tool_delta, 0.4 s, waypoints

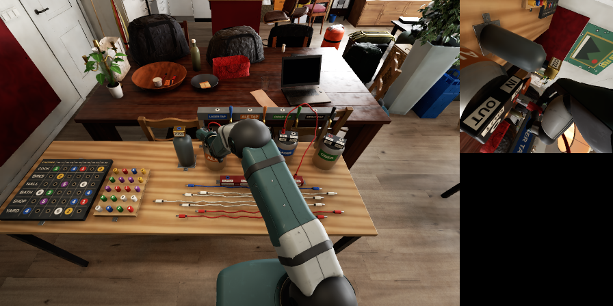R -102 703 761, 25 35 90, -96 0 27, 1, tips 18 36 105, 18 60 107, 6 45 63. Base. Camera 949, 0 76 65, 100 0 0

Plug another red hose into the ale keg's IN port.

R510498503500500500499t502520488i505478485m500500500 B500500500
